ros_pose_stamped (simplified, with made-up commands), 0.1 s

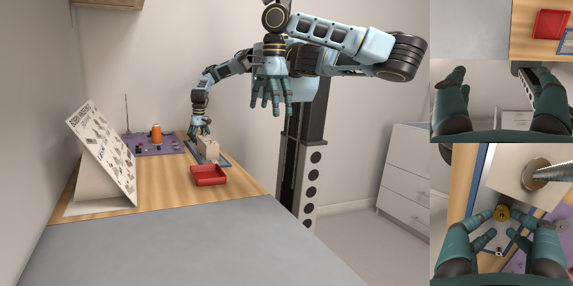R 333 -218 35, 0 0 -100, 93 37 0, 28, tips 18 -22 131, 19 22 131, -19 16 129, -19 -16 129. L 286 360 292, 0 0 -100, 0 -100 0, 112, tips 19 66 131, 19 -66 131, -19 -66 131, -19 66 131. Base. Camera 658 1001 406, -30 -91 -29, -95 31 2
right_pose: {position: {x: 0.3325, y: -0.2181, z: 0.0346}, orientation: {x: 0.561, y: 0.828, z: -0.001, w: 0.001}}
right_gripper: {position: 0.0281}
right_thumb: {thumb_x: 0.0181, thumb_y: -0.0219, thumb_z: 0.1307}
right_index: {index_x: 0.0186, index_y: 0.0224, index_z: 0.1309}
right_middle: {middle_x: -0.0186, middle_y: 0.0158, middle_z: 0.1294}
right_ring: {ring_x: -0.0186, ring_y: -0.0158, ring_z: 0.1294}
left_pose: {position: {x: 0.2857, y: 0.3602, z: 0.2924}, orientation: {x: -1.000, y: 0.000, z: 0.001, w: 0.000}}
left_gripper: {position: 0.1117}
left_thumb: {thumb_x: 0.0186, thumb_y: 0.0661, thumb_z: 0.1310}
left_index: {index_x: 0.0186, index_y: -0.0661, index_z: 0.1310}
left_middle: {middle_x: -0.0186, middle_y: -0.0661, middle_z: 0.1310}
left_ring: {ring_x: -0.0186, ring_y: 0.0661, ring_z: 0.1310}
base: {forward: 0.0000, left: 0.0000, turn_left: 0.000}

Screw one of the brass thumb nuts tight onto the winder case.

right_pose: {position: {x: 0.3297, y: -0.2195, z: 0.0353}, orientation: {x: 0.624, y: 0.781, z: -0.001, w: 0.001}}
right_gripper: {position: 0.0061}
right_thumb: {thumb_x: 0.0181, thumb_y: -0.0179, thumb_z: 0.1307}
right_index: {index_x: 0.0186, index_y: 0.0184, index_z: 0.1309}
right_middle: {middle_x: -0.0186, middle_y: 0.0178, middle_z: 0.1314}
right_ring: {ring_x: -0.0186, ring_y: -0.0178, ring_z: 0.1314}
left_pose: {position: {x: 0.2856, y: 0.3603, z: 0.2924}, orientation: {x: -1.000, y: 0.000, z: 0.001, w: 0.000}}
